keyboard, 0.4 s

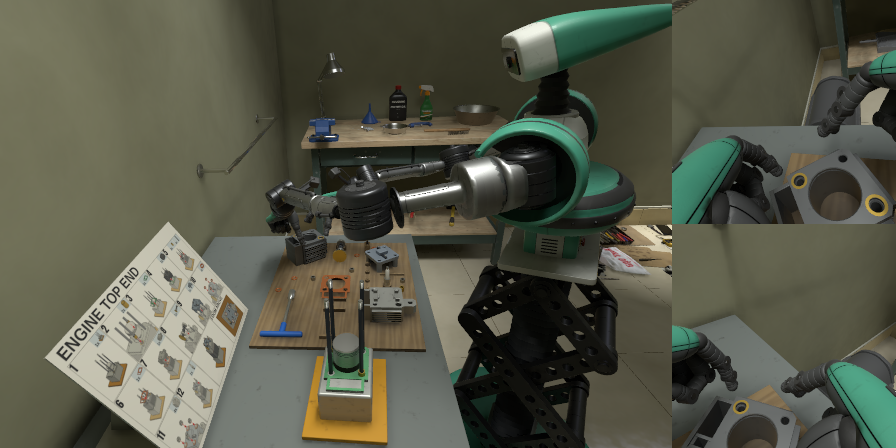R -80 537 1079, -47 84 -29, -52 1 86, 96, tips 15 -13 123, 23 101 126, 6 106 126, -10 41 66, -21 39 60. L -147 546 1034, 24 96 13, 52 -1 -86, 57, tips 15 3 124, 15 -96 125, 6 -44 74, -10 -40 66, -22 -39 60. Base. Camera 646, -2 44 90, 100 4 0

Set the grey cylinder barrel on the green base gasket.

R> a4 f28 s3 q1 L> a5 f27 w2
